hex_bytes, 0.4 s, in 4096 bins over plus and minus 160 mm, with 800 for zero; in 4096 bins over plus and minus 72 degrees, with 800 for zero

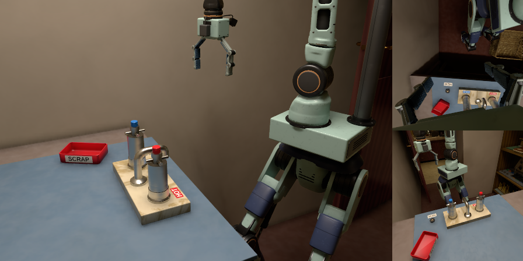R 57 281 1208, 0 100 0, 71 0 -70, 138. Base. Camera 581, 0 39 92, 100 0 0

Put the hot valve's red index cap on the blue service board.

800800800800800800000A8D4FC7FD
